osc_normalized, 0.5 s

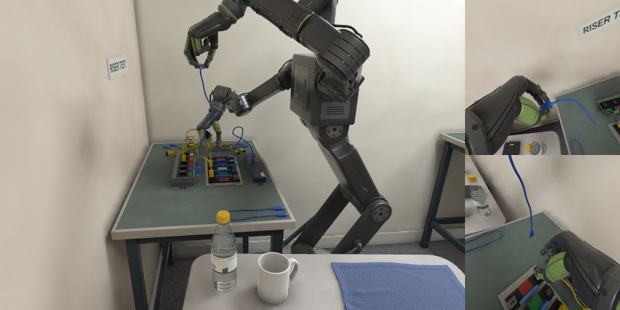R 450 51 162, -18 30 -94, 88 48 -1, 16, tips 15 25 124, 16 68 125, 6 44 74, -10 40 66, -21 39 59. L 486 281 489, 11 -20 -97, -99 -13 -8, 12, tips 13 -32 125, 24 -58 126, 6 -60 125, -10 -42 56, -22 -42 51. Base. Camera 500 1186 553, -10 -93 -35, -99 11 -1

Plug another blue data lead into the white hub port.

[0.000, 0.000, 0.000, 0.000, 0.000, 0.000, 0.66, 0.000, 0.000, 0.000, 0.000, 0.000, 0.000, 0.000, 0.000, 0.000, 0.000, 0.000, 0.000, 0.000, 0.000, 0.000, -0.238, -0.273, 0.105, 0.000, 0.000, 0.000, 1.00, 0.007, 0.004, 0.005, 0.001, 0.008, -0.005, 0.000, 0.000, 0.000, 0.000, 0.000, 0.000, 0.000, 0.000, 0.000, 0.000, 0.000, 0.000]
